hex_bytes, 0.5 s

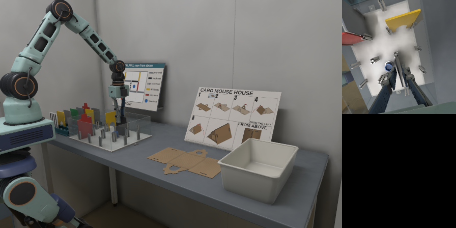R -284 321 1289, -1 100 0, 61 1 79, 19. Base. Camera 427, -1 23 97, 100 2 0

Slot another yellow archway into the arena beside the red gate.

8098096E9800800800DCB800800800
